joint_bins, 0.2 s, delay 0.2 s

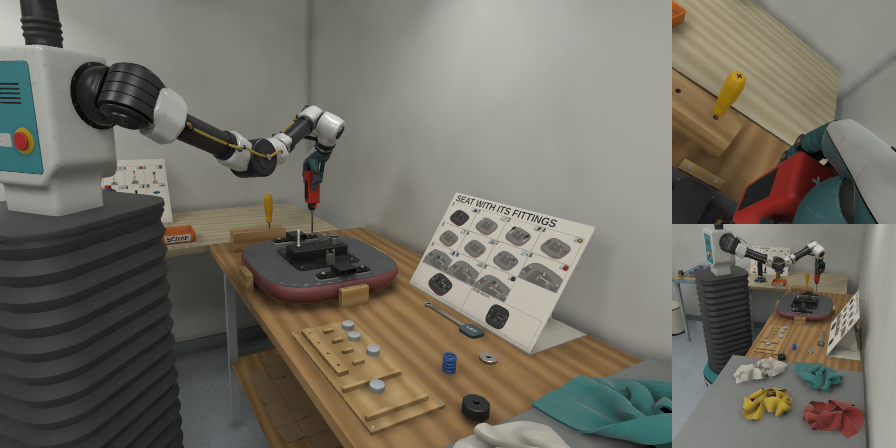R joints 60 16 55 39 -91 -46, 652 -294 229, -1 2 -100, 72 69 1, 36, tips 15 21 124, 21 72 125, 4 73 125, -12 65 121, -27 68 109. Torso joints 399. Base. Camera -657 -820 473, 92 31 -26, 32 -95 2

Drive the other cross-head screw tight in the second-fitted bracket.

128 128 128 128 128 128 56 128 128 128 128 128 128 128 128 128 128 128 128 128 128 128 128 128 128 128
